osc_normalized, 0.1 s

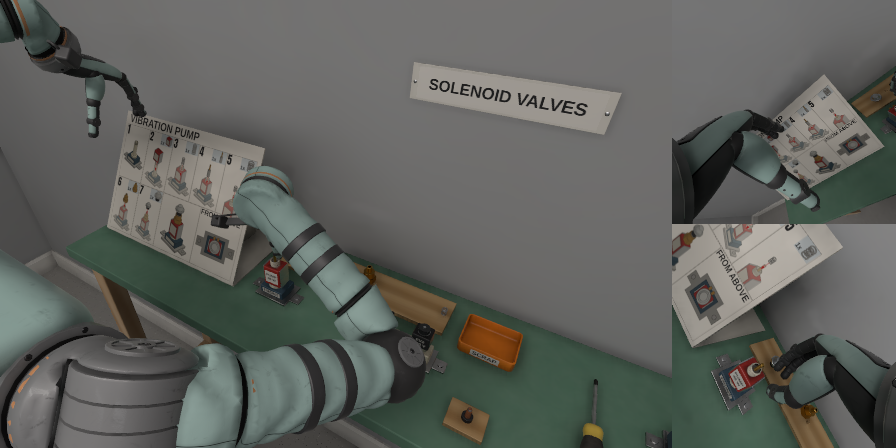R 459 -84 133, 0 0 -100, 93 38 0, 17, tips 13 26 104, 20 56 105, 5 55 104. L 361 154 369, 0 0 -100, -98 -19 0, 81, tips 13 10 103, 18 -89 104, 3 -90 105. Base. Camera -1 -476 617, 70 41 -58, 52 -86 1

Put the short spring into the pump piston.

[0.051, -0.121, -0.016, 0.004, -0.001, -0.041, 0.47, 0.000, 0.000, 0.000, 0.000, 0.000, 0.000, 0.000, 0.000, 0.000, -0.003, 0.001, 0.001, 0.000, 0.000, 0.000, -1.00, 0.000, 0.000, 0.000, 0.000, 0.000, 0.000, 0.000, 0.000, 0.000, 0.000, 0.000, 0.000]
